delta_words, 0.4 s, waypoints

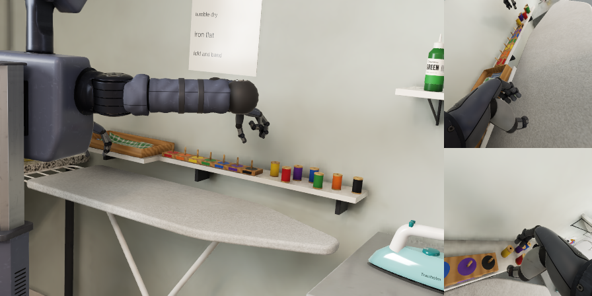R 125 298 1769, 25 96 9, 90 -27 33, 50, tips 16 15 125, 24 80 125, 6 81 125, -10 40 66, -22 39 59. L -439 421 1912, 9 100 2, -99 9 -13, 44, tips 15 -17 124, 21 -77 125, 4 -76 126, -13 -78 122, -28 -79 109. Base. Camera 1403, 1 19 98, 100 -7 0

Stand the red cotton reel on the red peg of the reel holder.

R right 60 down 10 near 29 cw 9 close 5t500502500i500498501m500499499r500500499l500500500 L right 0 open 1t500500500i500500500m500500500r500500500l500500500 B500500500
